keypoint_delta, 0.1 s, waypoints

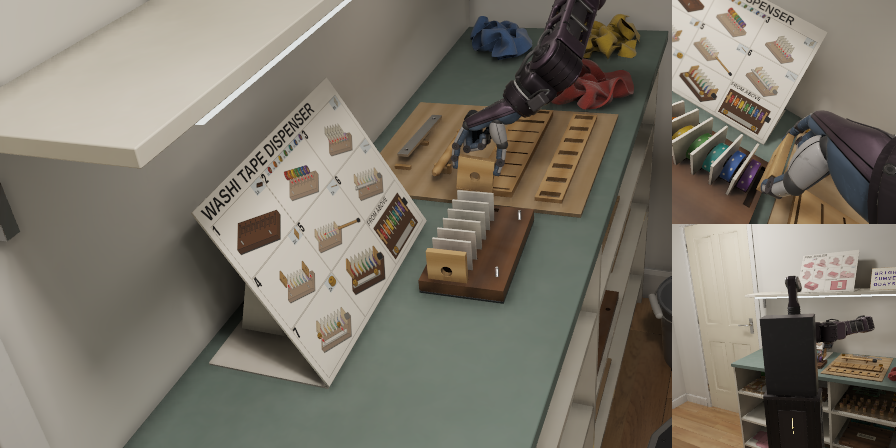R 140 683 1220, -22 95 -23, -92 -13 38, 37, tips 12 6 105, 13 72 106, 6 38 53, -8 35 47, -18 35 43. Base. Camera 785, -7 53 85, 99 14 0

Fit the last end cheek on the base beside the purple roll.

R498525496486499504513502493t501523497i501477497m500500500r500499501l500500500 B500500500
